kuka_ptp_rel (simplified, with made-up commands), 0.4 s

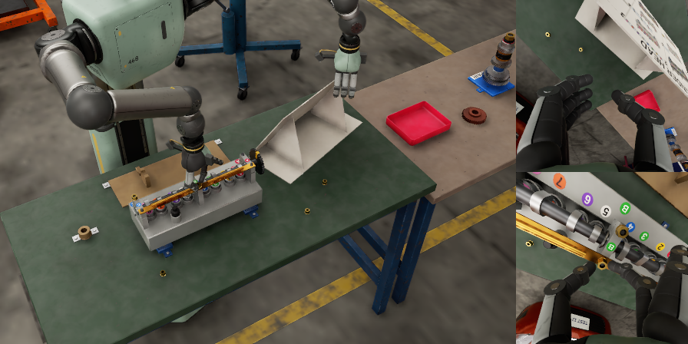R joints 104 23 -116 119 -65 2 74, 426 -78 167, 0 2 -100, -33 94 2, 17, tips 0 -18 145, 23 97 134, 0 16 146, -23 97 134. L joints 128 51 -131 89 -80 23 69, 559 414 317, 1 -1 -100, -60 80 -1, 28, tips 0 24 145, 23 -22 146, 0 -22 146, -23 -23 147. Torso joints 856. Base. Camera 1395 -801 1438, -49 49 -72, 71 70 0

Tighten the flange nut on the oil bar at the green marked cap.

R: PTP_REL {A1 3.73, A2 -1.94, A3 -4.88, A4 0.53, A5 5.00, A6 1.11, A7 -49.39}
R: GRIP(19.1)
R: SET_index({index_x 0.0, index_y 2.2, index_z -1.5})
R: SET_middle({middle_x 0.0, middle_y 0.8, middle_z 1.0})
R: SET_ring({ring_x 0.0, ring_y 2.4, ring_z -2.8})
L: PTP_REL {A1 -0.10, A2 0.02, A3 -0.01, A4 0.02, A5 0.10, A6 -0.06, A7 0.03}
L: GRIP(28.8)
SET_torso({t1 0.9})
